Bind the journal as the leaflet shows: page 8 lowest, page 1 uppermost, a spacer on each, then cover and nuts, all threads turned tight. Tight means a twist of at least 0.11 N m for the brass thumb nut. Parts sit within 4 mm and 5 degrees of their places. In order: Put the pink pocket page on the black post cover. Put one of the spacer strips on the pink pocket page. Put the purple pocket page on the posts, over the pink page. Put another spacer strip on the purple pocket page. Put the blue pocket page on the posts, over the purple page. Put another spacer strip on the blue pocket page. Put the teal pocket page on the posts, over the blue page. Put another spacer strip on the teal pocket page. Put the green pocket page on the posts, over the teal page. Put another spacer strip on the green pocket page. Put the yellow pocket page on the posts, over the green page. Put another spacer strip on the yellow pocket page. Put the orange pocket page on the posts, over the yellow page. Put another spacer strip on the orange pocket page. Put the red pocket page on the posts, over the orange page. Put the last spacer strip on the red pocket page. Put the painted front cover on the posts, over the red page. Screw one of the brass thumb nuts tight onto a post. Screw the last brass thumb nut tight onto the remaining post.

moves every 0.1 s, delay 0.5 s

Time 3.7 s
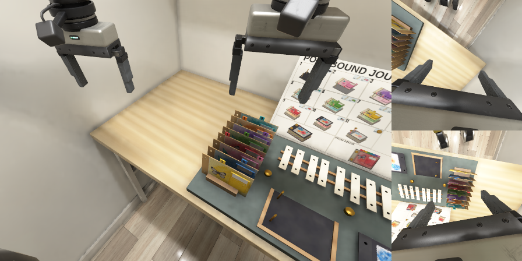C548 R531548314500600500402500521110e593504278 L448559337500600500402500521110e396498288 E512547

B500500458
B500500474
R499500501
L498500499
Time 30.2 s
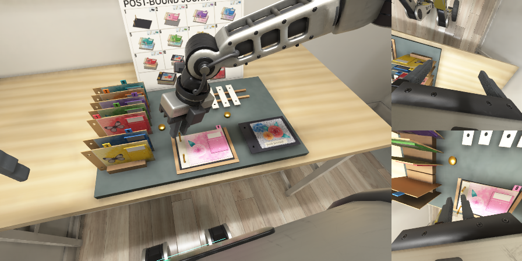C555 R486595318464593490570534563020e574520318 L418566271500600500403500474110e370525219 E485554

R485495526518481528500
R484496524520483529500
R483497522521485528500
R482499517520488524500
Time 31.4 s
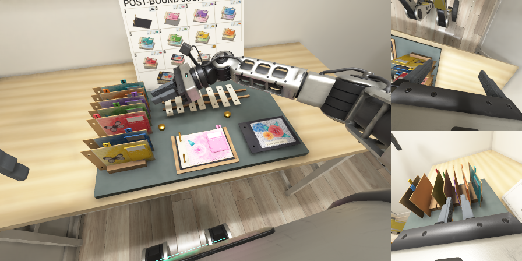C555 R467591343408534480479500598020e575562310 L418566271500600500403500474110e370525219 E485554

R487505497
R482507496
R480508496
R481507496
R485505496
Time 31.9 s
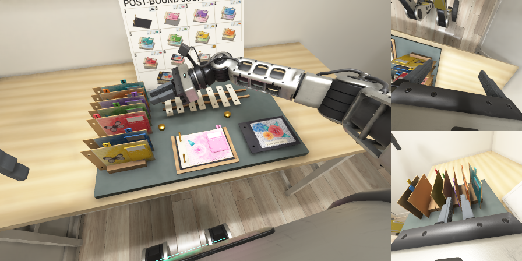C555 R466591343408534481480500598020e574562310 L418566271500600500403500474110e370525219 E485554

R492503498
R497501499501500499480
R500500500
R500499500500500500500
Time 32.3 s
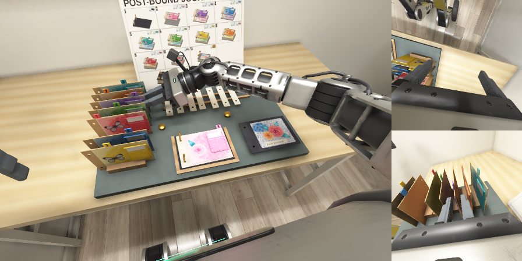C555 R458594341408534481479500598020e567564311 L418566271500600500403500474110e370525219 E485554

hold
R501498500
R508491502
R517481504
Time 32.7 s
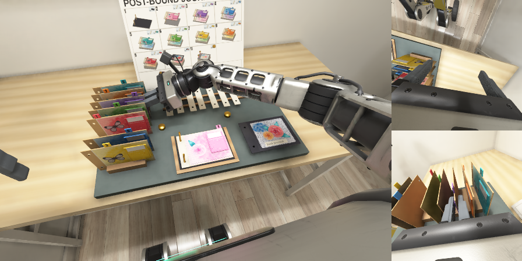C555 R456595340408535481479499598004e566564311 L418566271500600500403500474110e370525219 E485554

R530473507
R542470509
R551475511e537483493
R554483511e535485490
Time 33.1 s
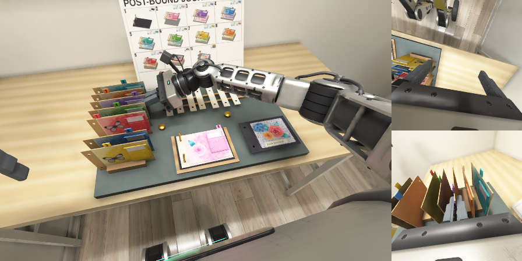C555 R457593341408534481480500598004e567563311 L418566271500600500403500474110e370525219 E485554

R553489511497500500500
R550495509493500498500
R541498503484501495500
R530499495474503491500
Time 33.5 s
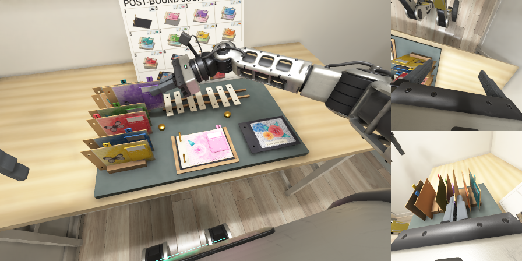C555 R474583344408535481480500598004e581557310 L418566271500600500403500474110e370525219 E485554

R523500487468504489500
R521501480465504488500
R520504474464504488500
R519505471464504488500
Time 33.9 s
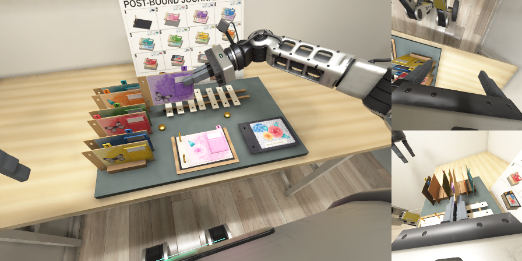C555 R495580347409535478481512597004e592553305 L418567271500600500403500474110e370525219 E485554

R518507470464504488500
R517509470464504488500e511494493
R515512472464504488500e508497494
R512513476465504488500
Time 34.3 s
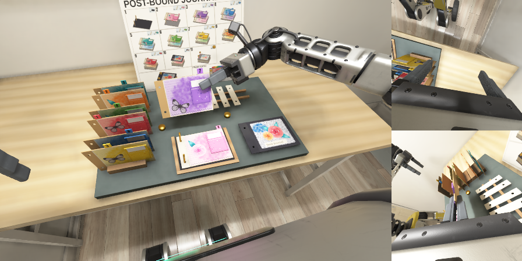C555 R505580340413536465493560579004e597549303 L418567271500600500403500474110e370525219 E485554

R508517482472503490500
R505520488480502493500
R502516494489501496500
R501510498
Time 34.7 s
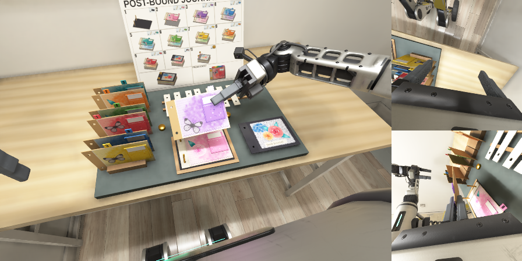C555 R512584327416528453511592537004e602547300 L418566271500600500403500474110e370525219 E485554

R501505500
R500502500
hold
hold
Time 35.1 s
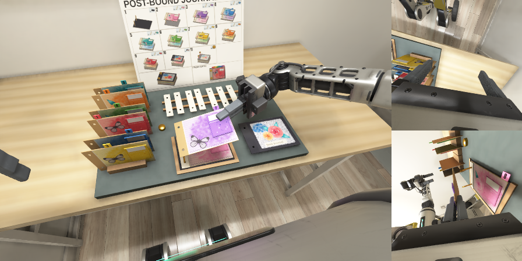C555 R514591321417521448522597505004e601550299 L418567271500600500403500474110e370525219 E485554

hold
R500504500
R500509500
R499511501
R499509501
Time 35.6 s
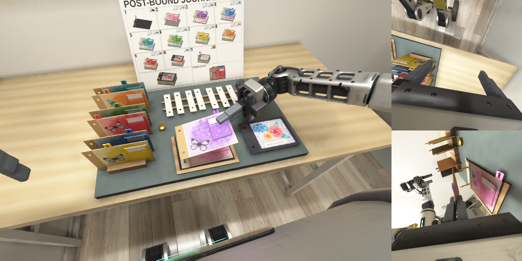C555 R515593321418521448522597505004e601551299 L418567271500600500403500474110e370525219 E485554

R501506499
R502503498
R501502499
R500503501
R500503501
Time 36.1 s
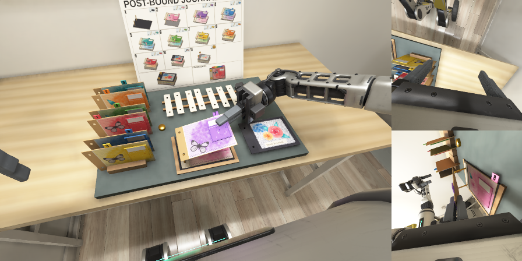C555 R514596321418521447522597505004e600553299 L418567271500600500403500474110e370525219 E485554

hold
hold
hold
R500504500500500498500
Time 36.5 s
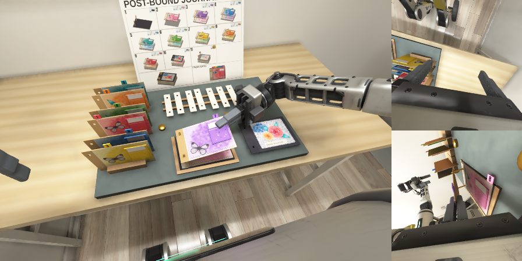C555 R515597321417521448522597505004e600553299 L418567271500600500403500474110e370525219 E485554

R500508499501500496500
R500510499501500495500
R500509499501500495500
R501507499
R501503499500499498540
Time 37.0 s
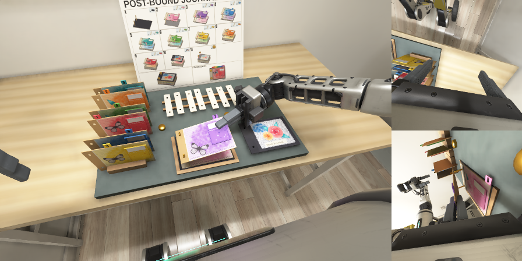C555 R514598321418521448522597505004e599553299 L418567271500600500403500474110e370525219 E485554

R501501500500499499540
R500499500500500499531
hold
R501500500
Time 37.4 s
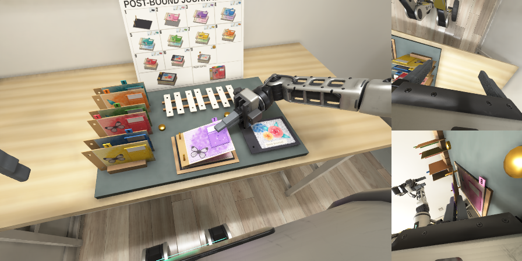C555 R514602321419527448528596506004e599553299 L418567271500600500403500474110e370525219 E485554

R507499503
R513498507501500500500
R520496513502500498500
R524495518503501494476
